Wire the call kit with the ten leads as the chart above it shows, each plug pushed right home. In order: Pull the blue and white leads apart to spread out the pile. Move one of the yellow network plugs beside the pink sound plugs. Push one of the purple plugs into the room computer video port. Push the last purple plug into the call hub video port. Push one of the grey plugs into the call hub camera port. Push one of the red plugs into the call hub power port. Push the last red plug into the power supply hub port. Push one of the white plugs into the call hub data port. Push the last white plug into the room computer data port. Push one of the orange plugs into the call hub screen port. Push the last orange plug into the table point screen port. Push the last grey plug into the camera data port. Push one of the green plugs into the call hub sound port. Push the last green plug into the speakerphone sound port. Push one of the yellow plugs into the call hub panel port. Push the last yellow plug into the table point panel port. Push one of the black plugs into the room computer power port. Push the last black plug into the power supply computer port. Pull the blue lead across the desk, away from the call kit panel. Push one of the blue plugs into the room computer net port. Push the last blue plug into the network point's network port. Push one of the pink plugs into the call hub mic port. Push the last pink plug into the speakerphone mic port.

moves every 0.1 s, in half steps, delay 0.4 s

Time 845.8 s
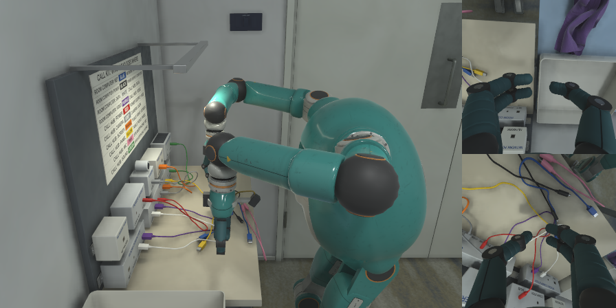C522 R483634518497600494571498430021t500481646i512518647m488519647e502572597 L491624421497600500500500400022t500522630i512483631m488483631e547560371

R467550413502474500500 Lt500499500i500499500m500499500
R467552419502476500500
R467552437502478500500
R469548458502482502500
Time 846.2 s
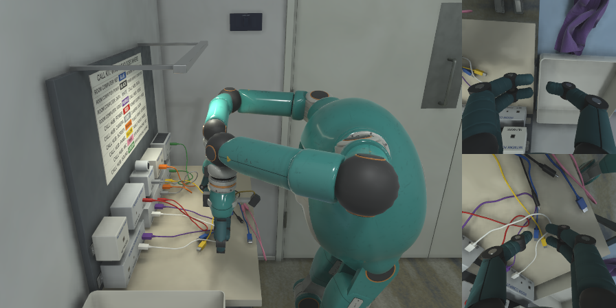C522 R483642497498600496583499444021t500481646i512518647m488519647e495577576 L491624421497600500500500400017t500519629i512484630m488484630e547560371

R480530480
hold
hold
hold
